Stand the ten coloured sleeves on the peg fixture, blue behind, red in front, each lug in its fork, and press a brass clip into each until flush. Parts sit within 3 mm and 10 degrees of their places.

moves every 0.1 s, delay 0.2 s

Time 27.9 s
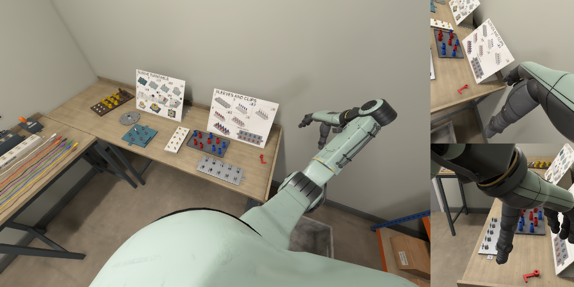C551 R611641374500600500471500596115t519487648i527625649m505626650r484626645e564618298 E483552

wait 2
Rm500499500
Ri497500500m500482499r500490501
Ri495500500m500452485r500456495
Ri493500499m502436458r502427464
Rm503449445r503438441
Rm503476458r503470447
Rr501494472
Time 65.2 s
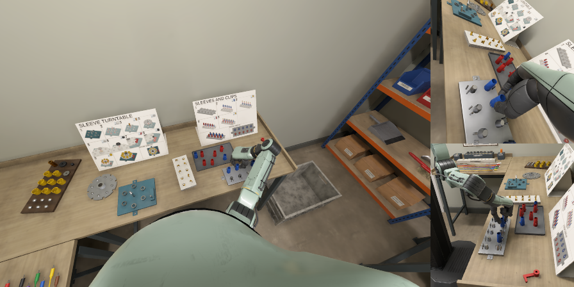C551 R533704371497600502411497546006t520538648i521572650m509554576r486551567e521652287 E483552

hold
R500500500
hold
Rt501507498i501494498
Rt500502500i500498500
Rt500499500i500501500
hold
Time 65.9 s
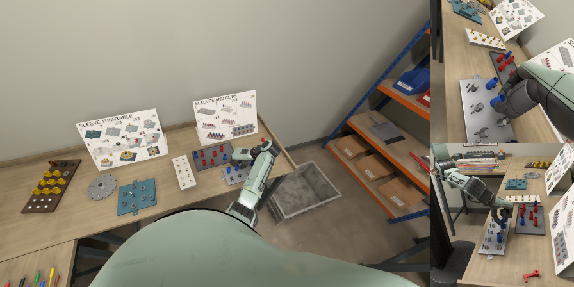C551 R533706371497600502411497546006t520538648i521572650m509554576r486551567e521652287 E483552

Rt500499500
Rt500499500i500501500
Rt500497500i499503500
Rt500496500i499505500
R500499500i499505500m500500502r500499502
R500492500t500499500m500499506r500499506
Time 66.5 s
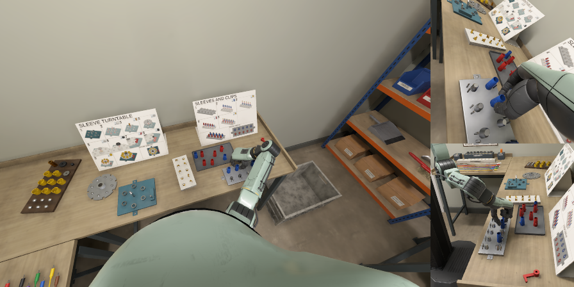C551 R533706371497600502411497546010t519535648i521574650m509554576r486551567e521652286 E483552

R499484501500499500500m500496507r500498509
R493477508500494500500m499500506r500498508
R487474518499489501500m499501505r500499506
R481480528499485501500m500501505
R476489534499482501500m500499504r500500502
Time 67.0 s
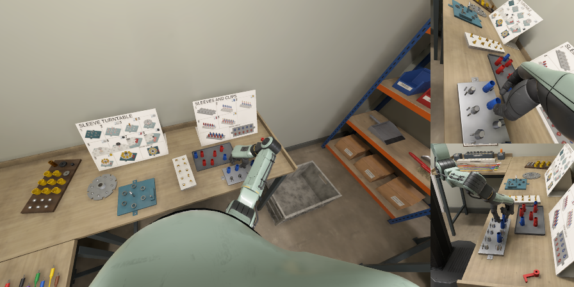C551 R530698374497600502409496540014t519532648i520579650m508552583r487549577e522649292 E483552

R474495533499481500500m500500504
R476499530500483500500
R480504524501487500500
R489509513502493499500
R496511504
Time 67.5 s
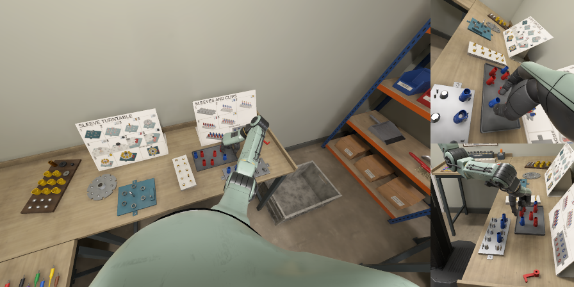C551 R519694389496600499401496511014t519532648i520580650m508552589r487549579e522635311 E483552

R499506501501500500500
hold
R501500500
hold
R500503499
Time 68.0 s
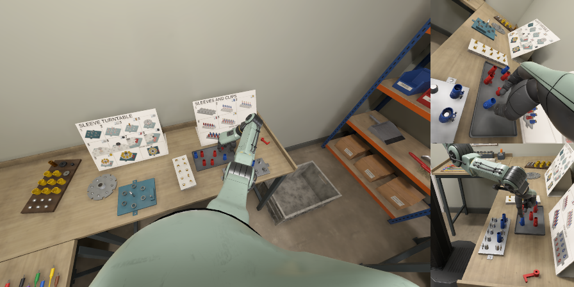C551 R516698393497600500400497505015t519532648i520579650m508553589r487549579e521631316 E483552

R499508497
R498514495
R498516497
R499516499
R500514500
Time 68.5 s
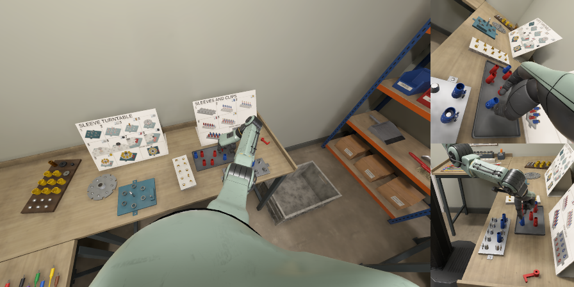C551 R516701392497600500400497505015t519532648i520579650m508553589r487549579e521632315 E483552

R500511499
hold
hold
hold
R500500500
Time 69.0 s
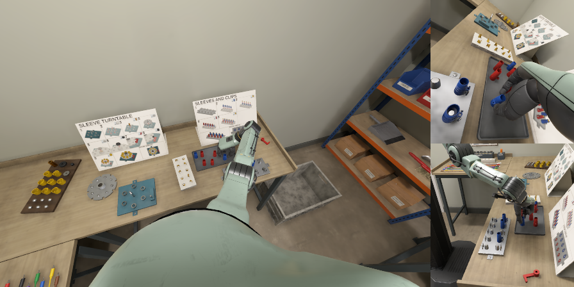C551 R515708391497600500400497505015t519532648i520579650m508553589r487549579e521631316 E483552

Rt500502500i500497500
Rt500505500i501494500
hold
Rt500504500i501494500
Rt500504500i500494500
Rt500499500i500499500
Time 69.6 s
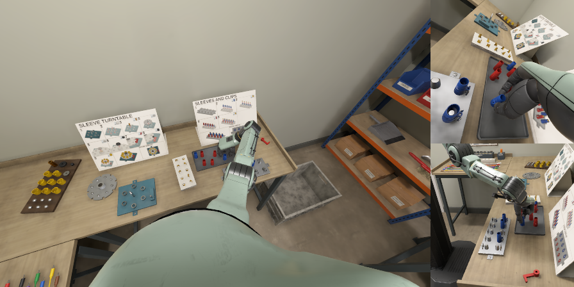C551 R515708391497600500400497505008t519536649i521575650m508553589r487549579e521631316 E483552

Rt501504499i501496498m500500499
Rt501508498i501493497m500500496r500500496
R500497500t501509497i501492497
R500488500t501509498i501492498m500500496
R500477500m500500496r500500497
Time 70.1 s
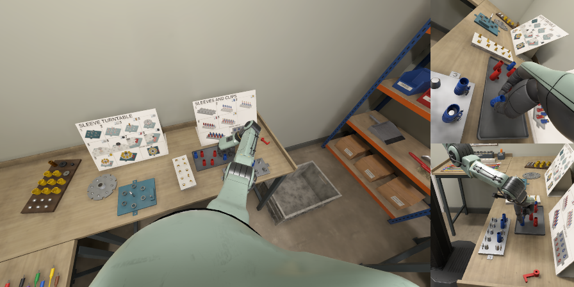C551 R515708391497600500400497505006t519537649i521572650m508553588r487549578e521631316 E483552

R500466500500501500500m500500496r500500497
R503459501498507498500m500500496r500500497
R510459503496518495500m500500496r500501497
R516463505494527493500
R520474506492534492500m500500497r500501497
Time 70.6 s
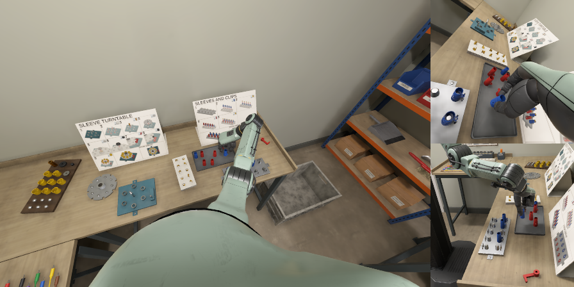C551 R516694392498600500400498509005t519538649i521572650m508553582r487549573e520634313 E483552

R522484507492539493500m500500497r500501497
R523492507493540494500
R524495506493540494500
R524497505494541494500m500501499r500501499
R523499504495541494500
